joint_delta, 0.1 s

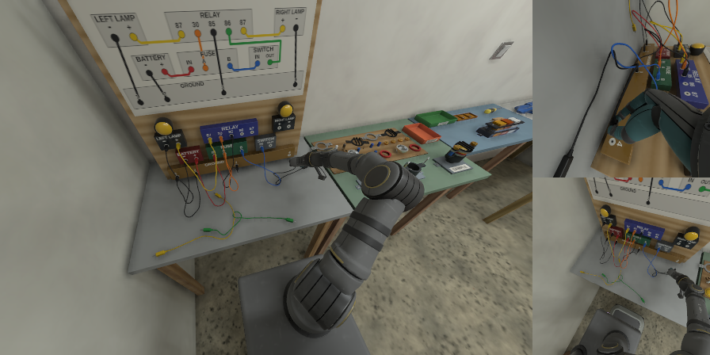R joints 62 49 43 92 -141 -30 22, 589 -155 66, 66 -18 -73, 27 96 0, 3, tips 14 27 104, 15 46 105, 5 38 53. Torso joints 518. Base. Head -15 48. Camera 16 138 669, 65 -17 -74, -26 -97 0

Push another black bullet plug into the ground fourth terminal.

R413582416314467331467497t501512497i501487495m500499501 B500500500 E500500
